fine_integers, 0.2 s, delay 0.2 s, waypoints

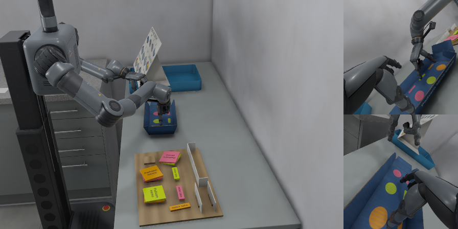R 514 71 42, -2 1 -100, 14 99 1, 71, tips 17 -13 122, 29 105 123, 6 44 75, -13 40 67. L 433 218 130, 46 -24 -85, -76 39 -52, 71, tips 17 13 122, 29 -105 123, 6 -44 75, -13 -40 67. Base. Camera 454 -1511 909, 6 88 -47, 100 -9 -3
51354,7107,4201,-2196,-31162,-158,7086,1715,-1279,12188,2901,10539,12327,560,4375,7487,-1308,4002,6668,43282,21829,13019,-14494,23730,-6671,7144,1693,1333,12159,2900,-10535,12335,560,-4387,7468,-1310,-4021,6663,0,0,0

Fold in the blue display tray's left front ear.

51329,7591,1911,-2324,-31190,-216,7141,1768,-1346,12175,2912,10601,12371,560,4376,7498,-1312,4001,6678,43267,21848,13000,-14477,23755,-6689,7180,1682,1331,12218,2910,-10541,12333,560,-4385,7457,-1297,-3995,6713,2,-3,-6
